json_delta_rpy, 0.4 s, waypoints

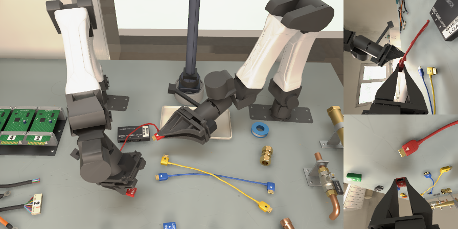R 396 -145 47, 10 47 -87, -97 26 3, 21. L 256 -63 98, 70 -68 -22, -10 22 -97, 9. Camera 773 4 737, -68 -5 -74, -9 100 0

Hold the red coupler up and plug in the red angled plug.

{"right": {"position": {"x": -45.2, "y": -9.1, "z": 19.6}, "rotation": {"roll": 5.4, "pitch": -2.9, "yaw": 26.6}, "grip": 0.22}, "left": {"position": {"x": -0.2, "y": 0.1, "z": -0.2}, "rotation": {"roll": -0.1, "pitch": 0.0, "yaw": 0.0}, "grip": 0.08}}
